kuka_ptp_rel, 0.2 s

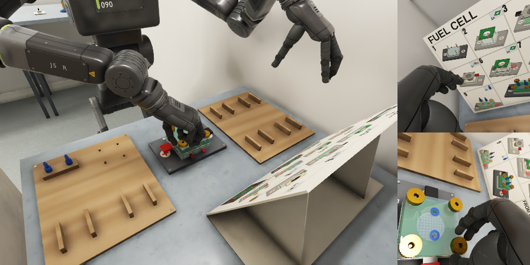R joints 81 30 -99 85 87 -40 -7, 518 -34 60, 0 0 -100, 48 88 0, 27, tips 15 26 124, 24 68 126, 6 68 125, -10 41 60, -22 39 56. L joints 66 23 -37 82 25 -100 44, 618 224 235, 0 0 -100, -94 -33 0, 96, tips 15 12 123, 21 -106 124, 4 -106 125, -13 -107 122, -28 -105 102. Torso joints 356. Base. Camera 889 -249 446, -63 45 -64, 56 83 3

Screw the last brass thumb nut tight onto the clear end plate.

R: PTP_REL {A1 -4.42, A2 -2.70, A3 7.96, A4 -8.41, A5 11.71, A6 -10.21, A7 -27.49}
R: GRIP(26.7)
R: SET_index({index_x -1.0, index_y 0.3, index_z 0.0})
R: SET_ring({ring_x 0.0, ring_y 0.0, ring_z 1.9})
R: SET_little({little_x 0.4, little_y 0.0, little_z 1.5})
L: PTP_REL {A1 -0.07, A2 0.01, A3 -0.01, A4 0.01, A5 -0.01, A6 0.06, A7 0.02}
